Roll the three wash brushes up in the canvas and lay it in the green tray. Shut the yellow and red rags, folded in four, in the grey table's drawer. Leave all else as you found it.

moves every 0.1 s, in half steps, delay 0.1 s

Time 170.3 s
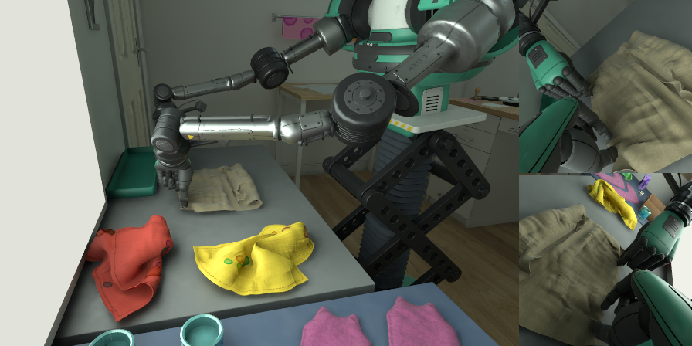C523 R447588446500600500534500406006t515532624i516562625m506544574r490540566l478539559e508521502 L458587414500600500526500403000t515465625i516444627m506456574r490460566l479461559e542526378

R503502496t500503500i500496500 L500502504t500495500i501508498
R503502496t500503500i500496500 L498502505t500495500i501507498
R503502496t500503500i500495500 Lt500495500
Rt500504500i501495500 Lt500493499
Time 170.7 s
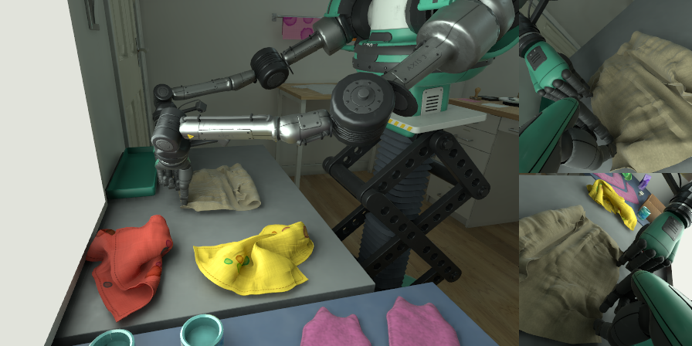C523 R448588445500600500534500406001t515535624i516558625m506544574r490540566l478539559e508521502 L458587414500600500526500403000t515462625i517448626m506456574r490460566l479461559e541526378

Rt500504500i501495500 Lt500494498i500504499
Rt500504500i501494500 L501502502t501489496i502510496m500500498r500500498l500499499
Rt500504500i501494499 Lt501484494i502516494m500500497r500500497l501500497
Rt500504500i501494499 Lt502482493i503516493m500500497l501499497
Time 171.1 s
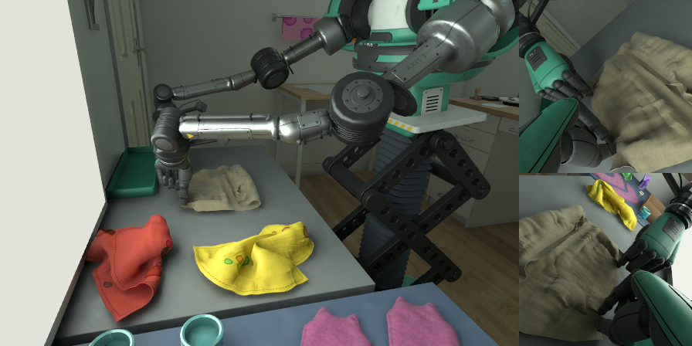C523 R448588445500600500534500406000t515538624i516554626m506544574r490540566l478539559e508521502 L458587415500600500526500403000t515462625i517449625m506456573r490460565l478461559e541526378

Rt500505500i501493498 Lt501480493i503517493m500500497r500500497
Rt500506499 Lm500500497r500500497l501500498
Rt500506499i500497499 Lt501479493m500500497l500500498
Rt500508497i501492497 Lm500500497r500500497l500500498
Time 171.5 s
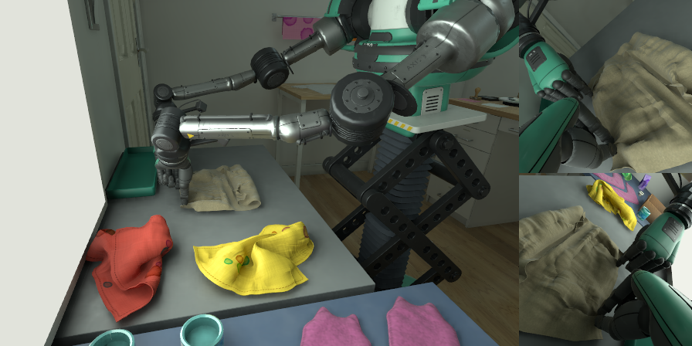C523 R448588445500600500534500406000t515539625i517553626m506544574r490540566l478539559e508521502 L458587415500600500526500403000t516463626i518450625m506456569r491460561l479461556e541526378

Rt501513495i502486495m500500497r500500497l501501498 Lm500500497l500500498
Rt501517493i503482493 Lm500500497r499500497l500499498
Rm500500497r500500497l501501497 Lm500500497l500499498
Rm500500497r500500497 Lm500500497r500499498
